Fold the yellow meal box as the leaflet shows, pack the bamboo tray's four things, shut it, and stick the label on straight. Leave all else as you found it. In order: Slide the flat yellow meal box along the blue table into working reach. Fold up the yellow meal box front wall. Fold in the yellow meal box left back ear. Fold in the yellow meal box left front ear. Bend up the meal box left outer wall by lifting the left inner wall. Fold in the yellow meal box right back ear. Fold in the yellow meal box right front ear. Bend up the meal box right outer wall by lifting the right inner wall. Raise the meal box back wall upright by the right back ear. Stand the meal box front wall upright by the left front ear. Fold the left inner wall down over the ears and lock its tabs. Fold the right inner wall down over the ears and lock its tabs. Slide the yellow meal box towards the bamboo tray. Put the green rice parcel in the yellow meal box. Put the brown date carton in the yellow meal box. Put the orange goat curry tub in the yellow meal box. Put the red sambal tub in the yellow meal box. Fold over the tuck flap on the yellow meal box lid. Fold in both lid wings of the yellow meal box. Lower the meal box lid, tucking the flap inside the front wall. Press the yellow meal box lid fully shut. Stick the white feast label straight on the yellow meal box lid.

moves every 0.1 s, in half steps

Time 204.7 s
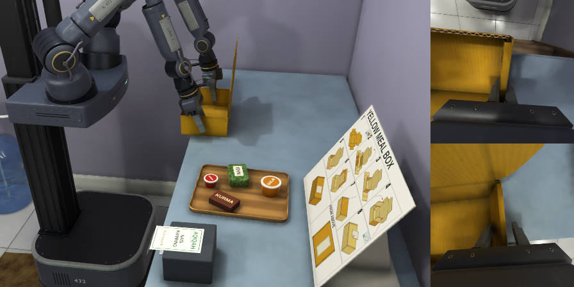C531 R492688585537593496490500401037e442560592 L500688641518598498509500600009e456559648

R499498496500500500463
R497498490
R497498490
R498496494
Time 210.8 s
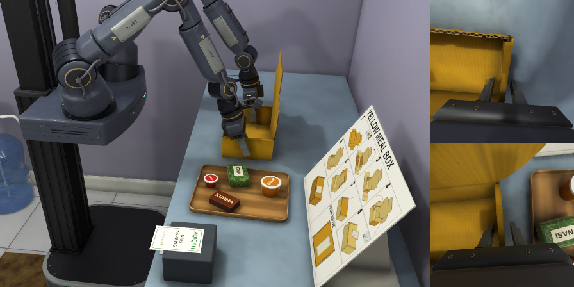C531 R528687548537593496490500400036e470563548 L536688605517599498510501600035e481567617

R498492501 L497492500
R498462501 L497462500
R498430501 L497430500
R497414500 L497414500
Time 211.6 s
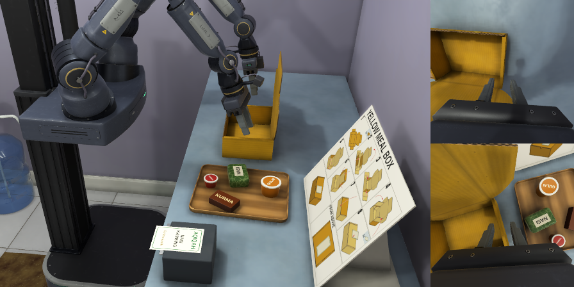C531 R527667546536593493471504404036e459550542 L536663607519597488512510599035e470551629

R488488476513564501540 L487450544468508496500
R488492472513564501540e495498528 L486454549469508495500
R488494472511562502540 L484456550468508493500
R485496472511562502540 L483454552468508493500
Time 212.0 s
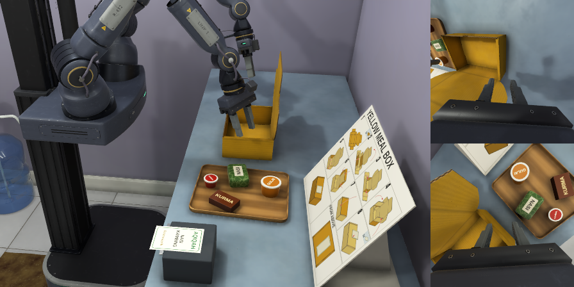C531 R524665540529595485426512434051e457549548 L533652619522589461520535592035e464547656

R485498472510562500540 L484454550469508495500
R486498470512562499540 L484452550468510493500
R488498472513562501535 L486454546471508494500
R486500470511564502500 L491472529482504496500
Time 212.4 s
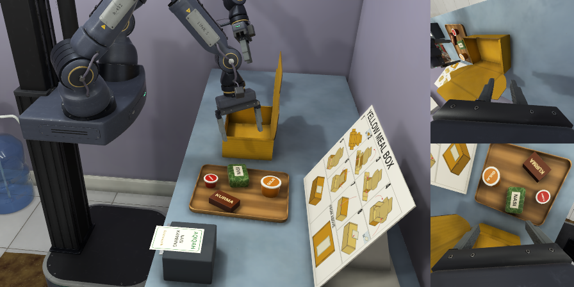C531 R522665534520596482404516478107e457549550 L530642629523578441527553581035e456547673

R488500472511564502500 L496490508
R490500473513562501500e510510507
R492500471512562499500e511512505
R493500473510562500500e513512501 L497500500
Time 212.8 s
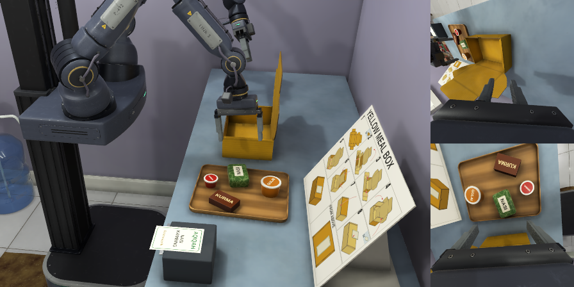C531 R520665528511598483405516527107e459551551 L530642630523577441527554580035e455548674

R495498472511562502500e515514497
R496500473513562501500
R494504475512562499500
R494506475510562500500
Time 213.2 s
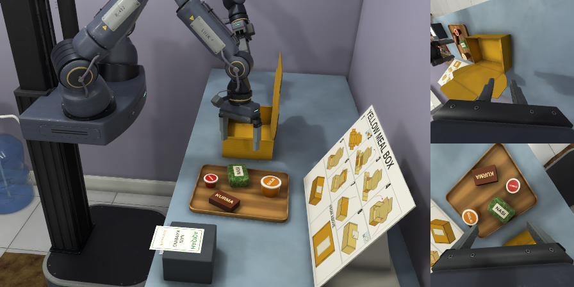C531 R519666522504599488429511569107e462554549 L530642630523577441527554580035e455548674

R495508476510562500500
R495514479512562499500
R493516483512562499500
R494520487512562499500e518522494
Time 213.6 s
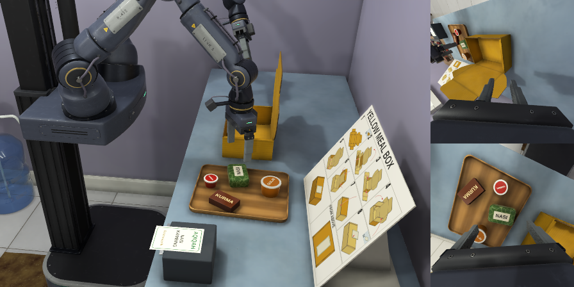C531 R518669518500600496469504595107e466557547 L530642630523577441527554580035e455548674

R497522492512558499500e518522497
R498514497507534500500
R499502498502512499500
R497498500
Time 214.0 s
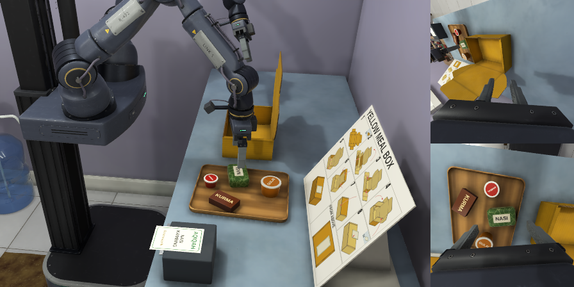C531 R518671517500600500491500600107e468560546 L530642630523577441527554580035e455548674

hold
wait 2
R499500498
L496500498
hold
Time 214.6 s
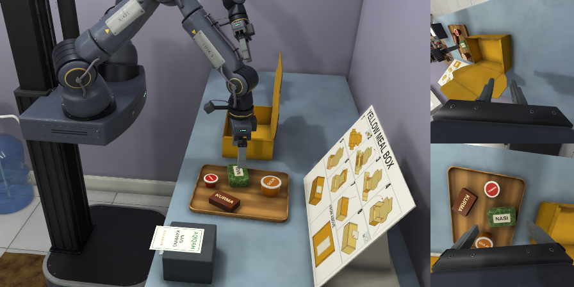C531 R518672517500600500491500600107e468560546 L530642630523577441527554580035e455548674

hold
hold
R499528498
R500556497
R500566497
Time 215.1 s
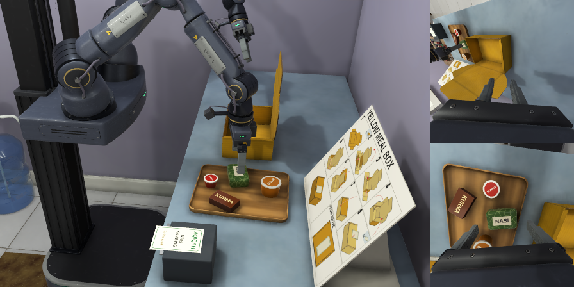C531 R518678517500600500490500600107e471563546 L530642630523577441527554580035e455548674

R499564498500500500497
R499552498
R499536498
R498516501
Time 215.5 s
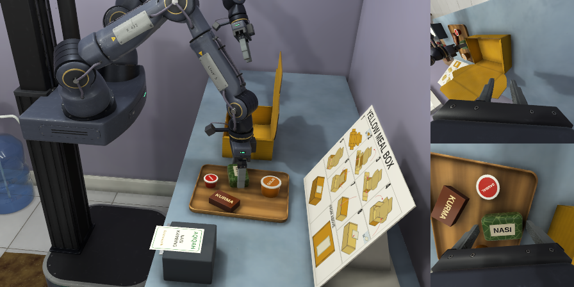C531 R519690517500600500490500600104e476571544 L530642629523577441527554580035e455548674

R497504500500500500497
hold
R499498498502500499497
hold
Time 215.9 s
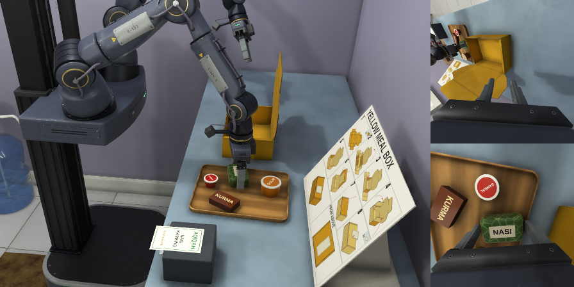C531 R519690517500600500490500600098e476571543 L530642630523577441527554580035e455548674

R497498500500500500497
hold
R497500500500500500497
hold
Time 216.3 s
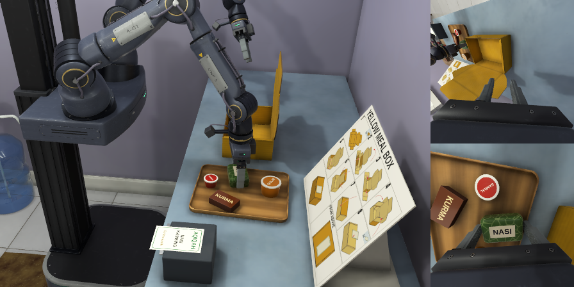C531 R519690517500600500490500600092e476571543 L530642630523577441527554580035e455548674

R499498498500500500497
hold
R500498500500500500497
hold
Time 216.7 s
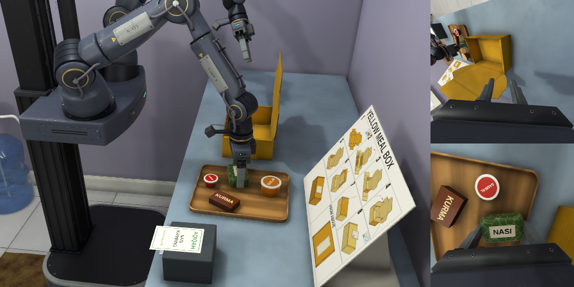C531 R519690517500600500490500600086e476571543 L530642630523577441527554580035e455548674

R497500500500500500497
hold
R497500500500500500497
hold
hold
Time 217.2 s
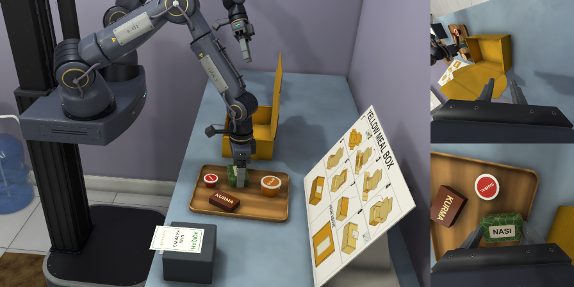C531 R519690517500600500490500600084e476571543 L530642630523577441527554580035e455548674

R497456500e485476510
R500414503e468450518
R508406521500504500500e465450527
R515422541500506500500e471466535
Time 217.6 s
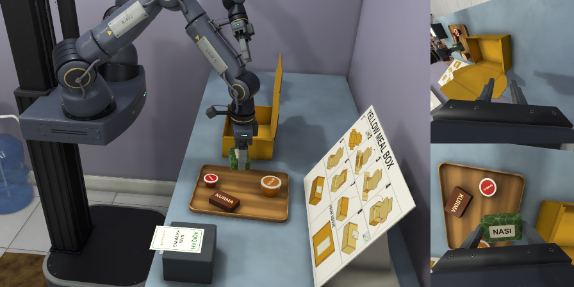C531 R520674520500600500492500600084e470563547 L529642629523577441527554580035e455548674

R520438562500508500500e476480546
R521450574500508500500
R516456582500508500500
R514460581500508500500
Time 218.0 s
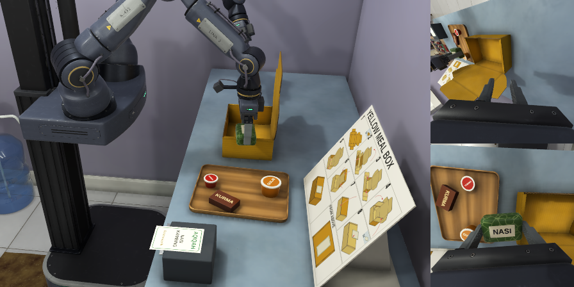C531 R524664537500600500498500600084e465559557 L530642630523577441527554580035e455548674

R516470584500508500500
R521482588500508500500
R524502586502508499500e503530549
R528518581502508499500
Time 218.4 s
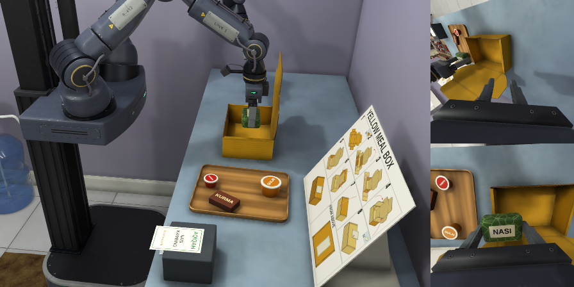C531 R530662556500600500505500600084e463562568 L530642630523577441527554580035e455548674

R528540566500508500500
R522554551500508500500
R510538525
hold
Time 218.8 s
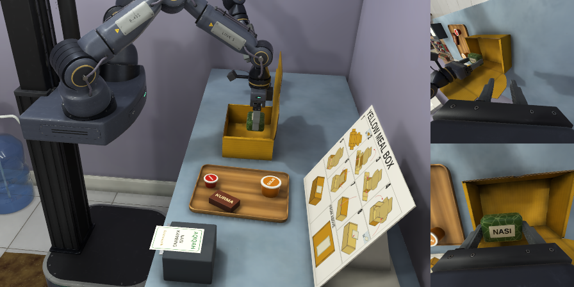C531 R534671566499600500509500600084e467572574 L530642630523577441527554580035e455548674

R497498500
hold
R499502498
R499530496
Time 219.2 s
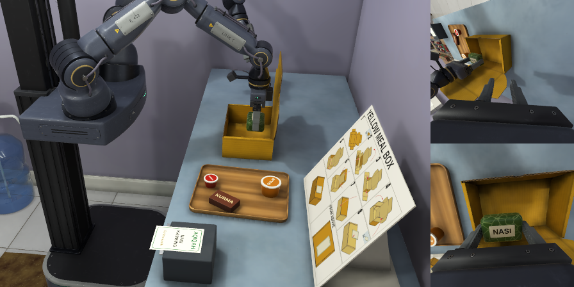C531 R534672566500600500509500600084e467572574 L530642630523577441527554580035e455548674

R499562496
R500576497
R499574498
R499552498
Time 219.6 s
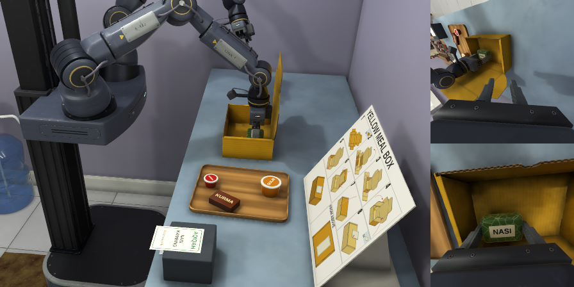C531 R534688565499600500509500600084e472581574 L530642630523577441527554580035e455548674

R497528500502500499513
R497510500
R498500497
Re500508507
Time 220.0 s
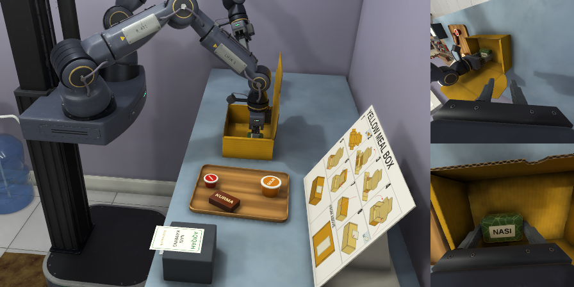C531 R534691565500600500509500600095e473583573 L530642630523577441527554580035e455548674

hold
R497500500
R499494498
R499460498
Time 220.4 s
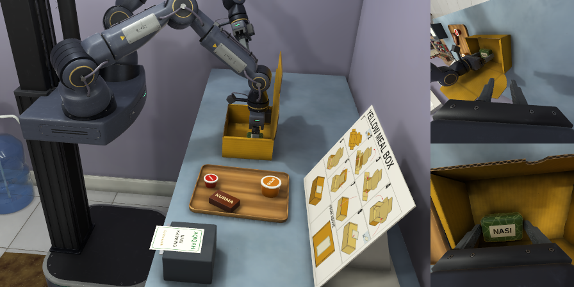C531 R534689565500600500509500600097e473583574 L530642630523577441527554580035e455548674

R497422500
R497404500
R495410493500498500500
R488422466500486500500
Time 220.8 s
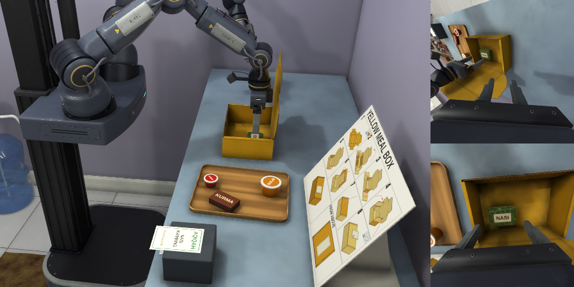C531 R534670564500600501507499600097e468572573 L530642630523577441527554580035e455548674

R478438435500472500500 L499498498
R469458414500466500500e488452455
R466476407500466500500
R466490407498466501500
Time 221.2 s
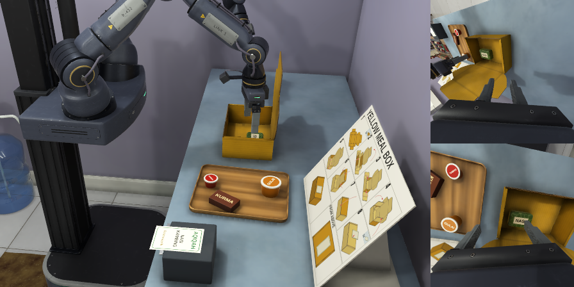C531 R528662546500600500482500598097e464560563 L530642630523577441527554580035e455548674

R466498404498466501500
R466504404500466500500
R466508404500466500500e502486437
R467506406500466500500e502490440
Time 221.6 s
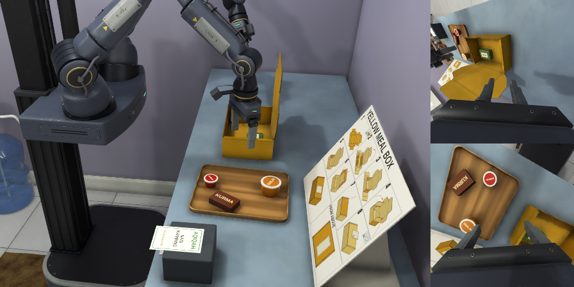C531 R520663525500600500457500590097e464555549 L530642630523577441527554580035e455548674

R467502406500466500500e496490436
R469496404500466500500e494490433
R469496404500466500500e492492434
R470504406500468500500e495500435
